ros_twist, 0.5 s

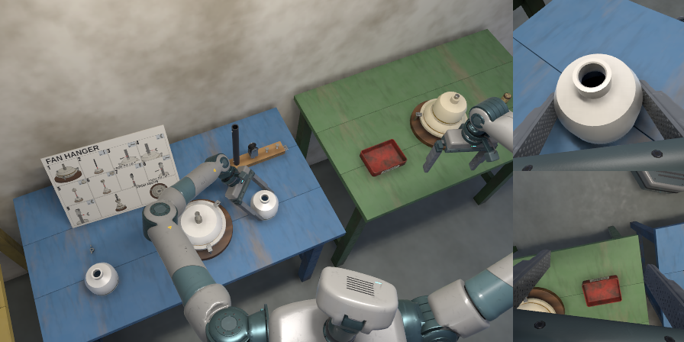R 522 -422 440, 0 0 -100, 0 100 0, 128. L 617 103 26, -30 -64 -71, -91 42 0, 103. Base. Camera -129 209 1655, 48 -4 -88, -6 -100 2

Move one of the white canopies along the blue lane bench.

right_twist: {linear: {x: 0.000, y: 0.000, z: 0.000}, angular: {x: 0.00, y: 0.00, z: 0.00}}
right_gripper: {position: 0.128}
left_twist: {linear: {x: 0.001, y: 0.002, z: 0.047}, angular: {x: 0.00, y: 0.00, z: 0.00}}
left_gripper: {position: 0.093}
cmd_vel: {linear: {x: 0.000, y: 0.000}, angular: {z: 0.000}}
